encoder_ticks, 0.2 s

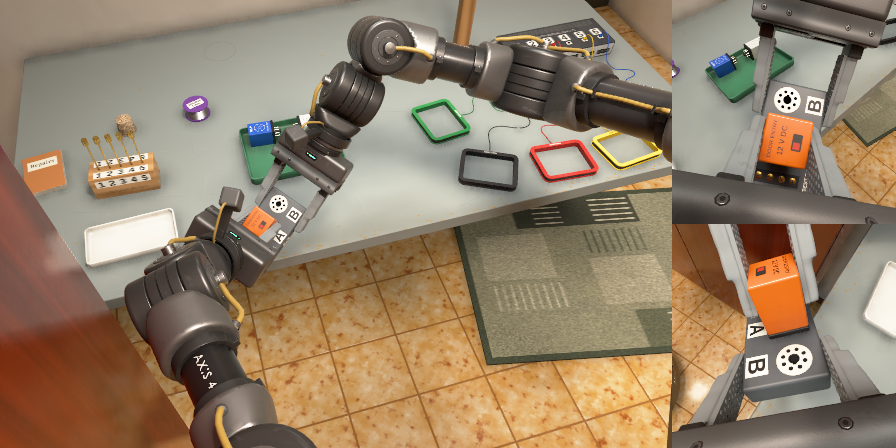R joints 61 35 -45 77 -74 -8 -152, 663 -207 139, 33 57 -75, 94 -14 30, 65. L joints 79 -4 -86 39 -38 29 -147, 672 -158 163, 6 -86 -51, -94 13 -32, 34. Torso joints 736. Camera 348 276 828, 26 -56 -79, -92 -39 -2
2746,2449,1539,2924,1208,1959,320,65,2944,1998,1067,2497,1611,2379,375,34,736

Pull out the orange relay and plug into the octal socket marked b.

2748,2449,1536,2920,1205,1952,326,55,2986,1908,918,2300,1642,2603,451,0,736
